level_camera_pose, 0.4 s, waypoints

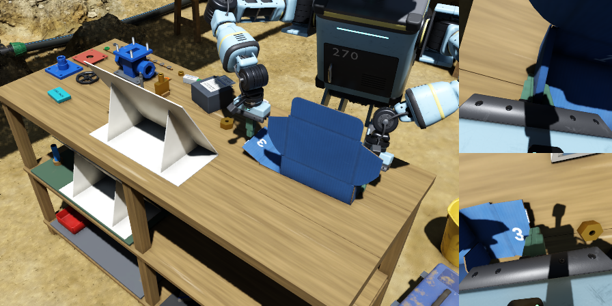R 75 873 1181, -1 100 2, -82 -1 57, 0. L 392 905 958, -25 90 -37, -82 0 57, 9. Base. Camera 924, 0 63 78, 100 -1 0
R519718545499600502418499557000 L598726489475590463418500557009 B500500500

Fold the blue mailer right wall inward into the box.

R519726545505600498418506556000 L598729489474588461417500556000
